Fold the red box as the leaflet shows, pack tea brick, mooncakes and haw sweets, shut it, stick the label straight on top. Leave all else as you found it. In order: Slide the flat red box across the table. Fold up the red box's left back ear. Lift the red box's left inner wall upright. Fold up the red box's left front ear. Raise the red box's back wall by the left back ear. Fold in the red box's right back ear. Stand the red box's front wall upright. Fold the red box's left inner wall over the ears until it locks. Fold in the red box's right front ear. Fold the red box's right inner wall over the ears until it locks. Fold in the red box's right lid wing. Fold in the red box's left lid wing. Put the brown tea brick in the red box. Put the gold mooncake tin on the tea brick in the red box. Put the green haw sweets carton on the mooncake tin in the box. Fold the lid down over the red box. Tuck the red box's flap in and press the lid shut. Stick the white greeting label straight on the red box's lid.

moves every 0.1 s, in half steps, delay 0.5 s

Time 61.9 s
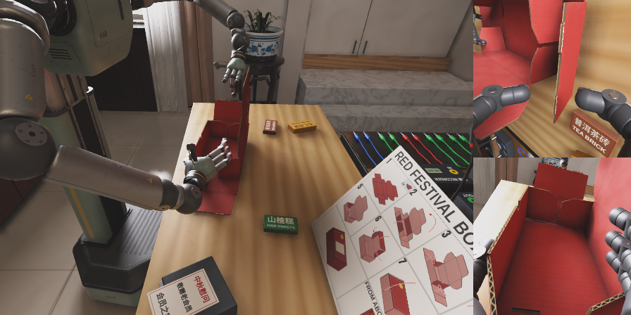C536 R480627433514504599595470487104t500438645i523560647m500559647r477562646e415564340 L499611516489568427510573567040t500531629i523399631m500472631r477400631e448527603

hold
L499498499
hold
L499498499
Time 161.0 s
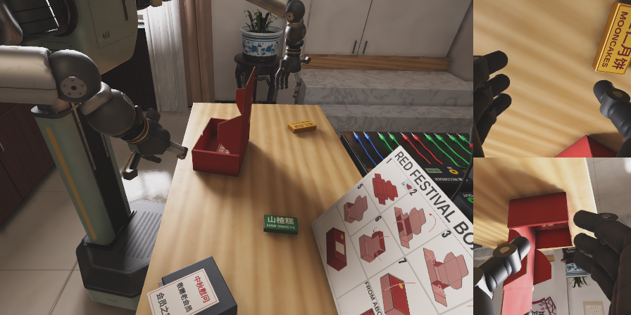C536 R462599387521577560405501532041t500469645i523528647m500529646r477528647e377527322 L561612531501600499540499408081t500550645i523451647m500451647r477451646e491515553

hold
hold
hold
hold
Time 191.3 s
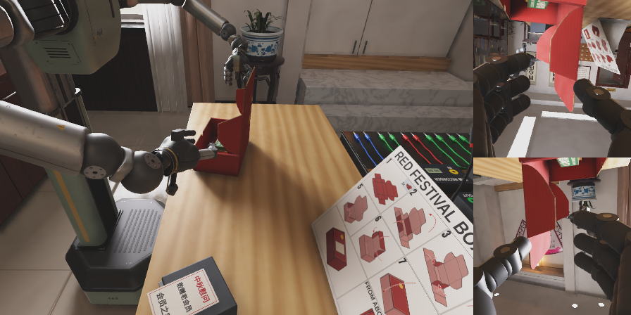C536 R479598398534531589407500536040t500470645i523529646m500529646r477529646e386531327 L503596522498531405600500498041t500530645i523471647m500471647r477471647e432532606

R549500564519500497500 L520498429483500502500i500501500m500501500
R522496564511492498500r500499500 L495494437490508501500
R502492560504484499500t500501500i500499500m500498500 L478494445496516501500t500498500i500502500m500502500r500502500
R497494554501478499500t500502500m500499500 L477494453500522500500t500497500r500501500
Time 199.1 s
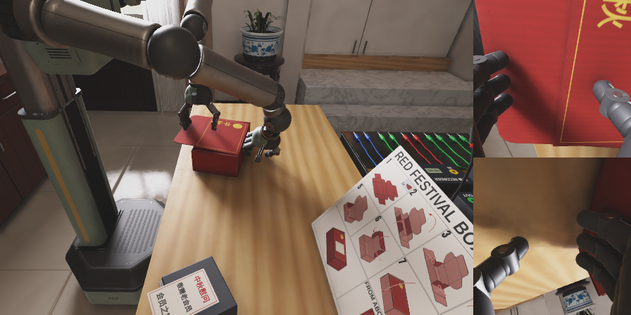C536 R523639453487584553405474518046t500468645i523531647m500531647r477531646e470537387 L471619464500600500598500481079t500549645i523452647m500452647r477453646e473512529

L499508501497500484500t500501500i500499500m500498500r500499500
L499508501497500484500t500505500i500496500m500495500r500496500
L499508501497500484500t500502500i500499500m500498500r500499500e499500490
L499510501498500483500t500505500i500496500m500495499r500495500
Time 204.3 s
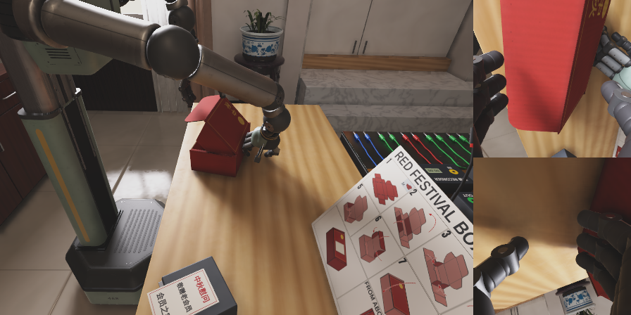C536 R523639453487584553405474518046t500468645i523532647m500531647r477531646e470538387 L477591463526597495595474482090t500557645i523449646m500449646r477449646e467492532

L529550496500500503500t500491500i500506500m500506500r500506500
L539540495501500510500t500486500i500508500m500509500r500509500
L541534495502500514500t500499500i500499500m500499500r500500501
L526532496502500517500t500504500
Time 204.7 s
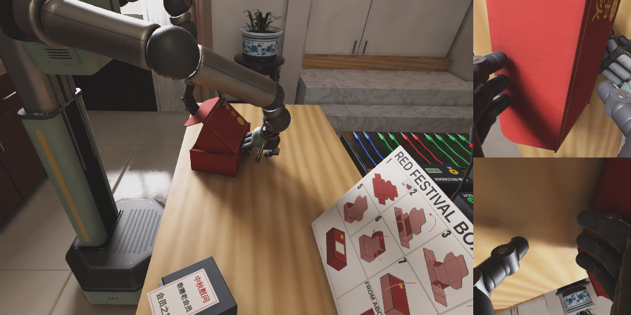C536 R523639453487584553405474518046t500468645i523532647m500531647r477531646e470538387 L479602462526596495595473482084t500553645i523452646m500451646r477451646e469497529

L503532500503500519500i500495500
L489528502502498514500m500498501
Ri500501499 L481522503501500510500i500499501
L476518506502500514500m500501501
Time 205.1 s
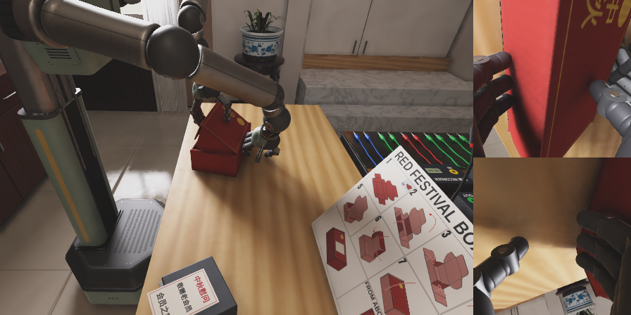C536 R523639453487584553405474518046t500468645i523531647m500531647r477531646e470538387 L486612461521598496596479481069t500543645i523456646m500456646r477455646e471506528

L468516507504500520500t500497500m500500501r500500499
Ri500503500 L468516507504500520500t500491501i500504500m500503500r500502500
Ri500501500 L473514505503500516500t500484500i500506500m500505500r500504500
L481510503t500480499i500509499m500509499r500507500
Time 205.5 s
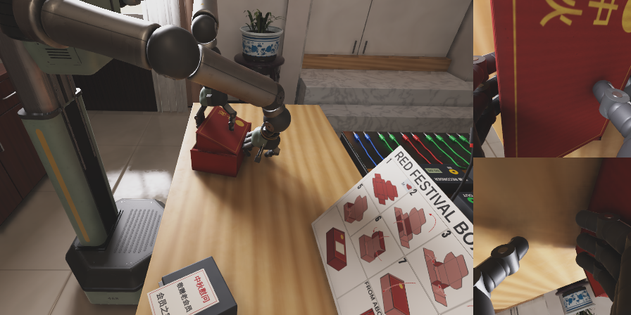C536 R523639453487584553405474518046t500468645i523530647m500531647r477531646e470537387 L486618461509600498598490482082t500550644i523451646m500450647r477449647e472511526

Lt500482499r500507500
Lt500504501i500497500m500498500r500499500
Lt500510501i500494500m500495500r500497500
Lt500513501
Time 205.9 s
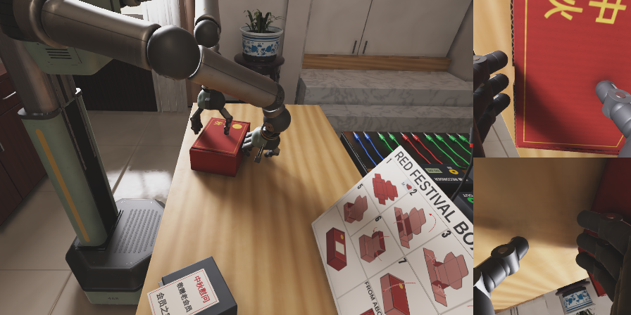C536 R523639453487584553405474518046t500468645i523532646m500531647r477531646e470538387 L481622462498600500598502482081t500550645i523452647m500451647r477450647e473515526

Lt500513500
Lt500513500
Lt500513500
L500500500500500500500t500513500
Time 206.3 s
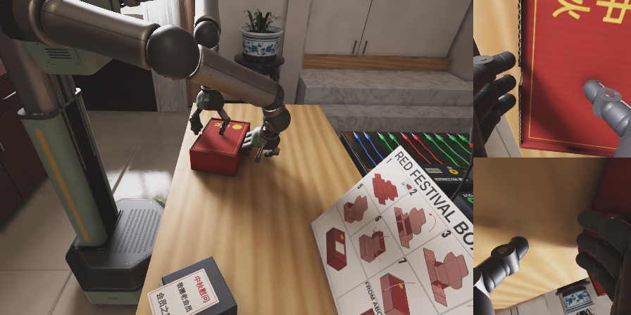C536 R523639453487584553405474518046t500468645i523532646m500531647r477531646e470537387 L480622462497600501598503482067t500541644i523457647m500456647r477455647e473515525

hold
hold
hold
Lt500502500
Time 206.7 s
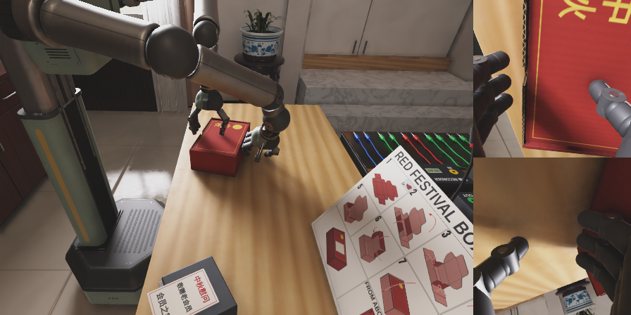C536 R523639453487584553405474518046t500468645i523532646m500531647r477531646e470538387 L479622462497600501598503481075t500546645i523453646m500453647r477453647e473515525

L497500503t500499500
L497504503501500504500t500498500
R499498499 L497506503t500497500
L496506501501500504500t500496500
Lt500495500
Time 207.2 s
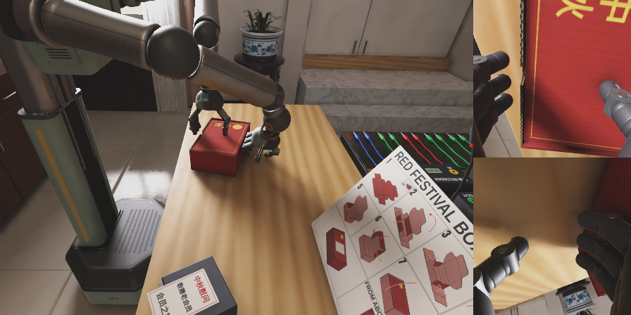C536 R523639453487584553405474518046t500468645i523532646m500531647r477531646e470538387 L480622462497600501598503481085t500556645i523453646m500453647r477453647e473515525

Lt500494500
L494506502t500493501
R498494489 L493494504501502504500t500492501
R499480450500506500500 L487460506500506506500t500491501
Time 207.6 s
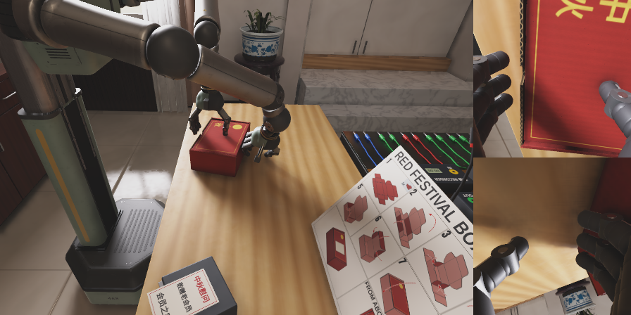C536 R523639452487584553405474518046t500468645i523532646m500531647r477531646e470537387 L480622462497600501598504481085t500556644i523453646m500453647r477453647e473515525

R498464416500508497500 L489430518496510504500t500494501
R484446410502506493500 L497438551486506502500t500499500
R472434420505504490500 L505460581474500504500t500502500
R469428429505502490500 L511470597469500504500
R469428432504502489500 L512472599469500504500e455502657
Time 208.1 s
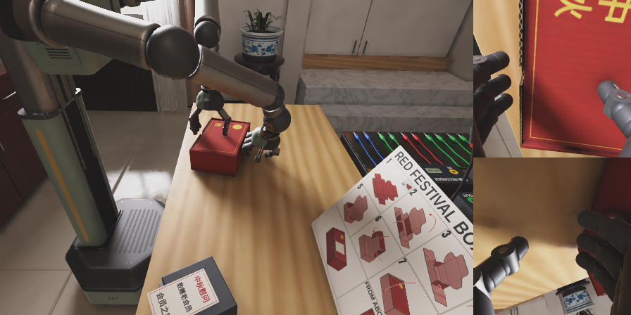C536 R523639451487584553405474518046t500468645i523532646m500531647r477531646e470537386 L480622462496600501598504481081t500552645i523453646m500453647r477453647e473515525

R469428426505502488500 L513472596469498504500
R458434428502500487500 L509474580473498503500
R431450449491498490500e431466441 L504486544
R409466466484498490500e428472446 L501496513497500500500
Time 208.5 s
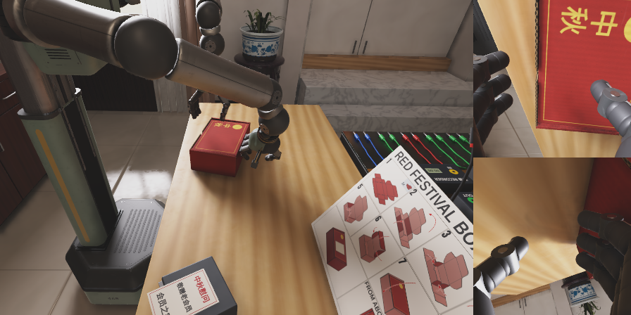C536 R520628433494583555405478523046t500468645i523532646m500531647r477531646e461530367 L480610471494599491597504477077t500548645i523453646m500453647r477453647e471509545

R400474468482498492500e426482453
R407476465481498490500
R436480458481492485500
R473488449483484481500t500501500i500498500m500499499r500499500
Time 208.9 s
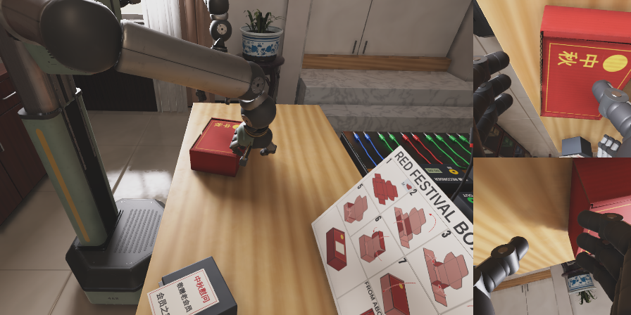C536 R513613418503582557404487523046t500468645i523532646m500531647r477531646e445522349 L483604491492594468597501477078t500549645i523453646m500453647r477453647e459511578

R518500433486476475500t500503500i500499500m500498499
R551508422490472471500t500500501i500500501m500499500r500500501
R563510417492470470500t500500501r500500501
R565508416491468468500t500504499i500498500m500498500r500498500
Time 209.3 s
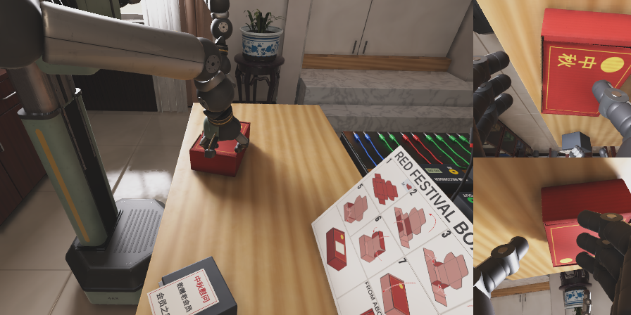C536 R493607409509588546403498523046t500468645i523532646m500531647r477531646e427518337 L483604492492594467597500477078t500549645i523453646m500453647r477453647e458511579

R560506420489468467500t500501500i500498500m500498500
R560508417488468465500t500502500m500499500
R560508417489468467500t500505499i500497499m500498499r500497499
R563508417489468467500t500501500i500498500m500498500r500498500
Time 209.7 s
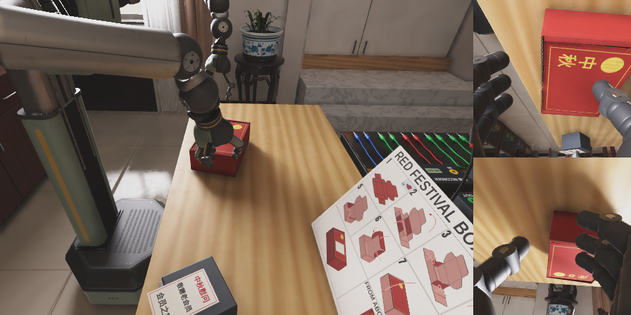C536 R495606395519590539402518507043t500469645i523531646m500530646r477530647e419519333 L483604492492594467597500477078t500549645i523453646m500453647r477453647e458511579

R563508417491468465500t500502500m500499500
R563508417491468465500t500499500i500501500m500501500r500501500
R560508417489470467500i500501500m500501500r500501500
R550506429490474471500t500504499i500498500m500498500r500498500
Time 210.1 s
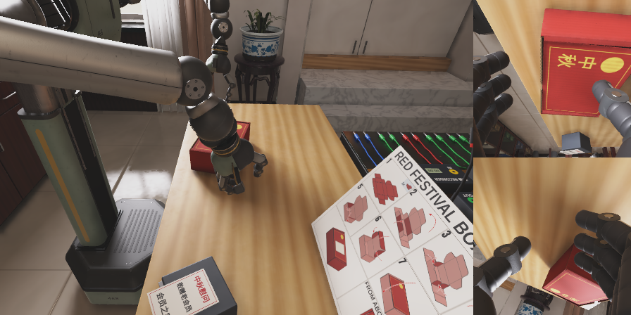C536 R510609376531587539410540481041t500470645i523530647m500529646r477529647e417521332 L483604492492594467597500477078t500549645i523453646m500453647r477453647e458511579

R529502461495484483500t500508498i500495499m500496499r500495499
R508498491498496494500t500512497i500493499m500494499r500493499
Rt500498501i500499500m500500501r500500501
Rr500502501
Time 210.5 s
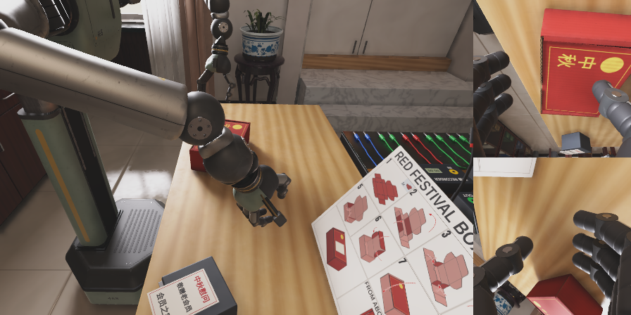C536 R524611357542581542430558458038t500472645i523528646m500528646r477527646e422523334 L483604492492594467597500477078t500549645i523453646m500453647r477453647e458511579

Rm500502501
hold
R500500503
R500498503
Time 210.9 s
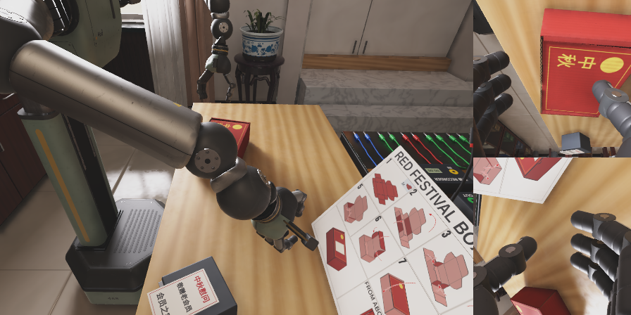C536 R532612348546577545445564447029t500478643i523525646m500525645r477524646e428525337 L483604492492594467597500477078t500549645i523453646m500453647r477453647e458511579

Rt500499500
hold
hold
B498500498
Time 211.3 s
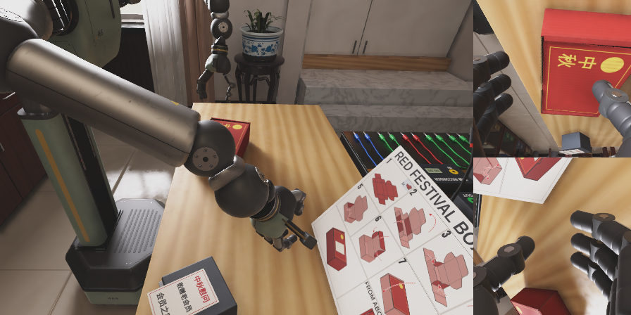C536 R531612348547577544444564447035t500474645i523526646m500526647r477525647e427525336 L483604492492594467597500477078t500549645i523453646m500453647r477453647e458511579

B489498487
B475497469
B461495452
B453495442
B451494441
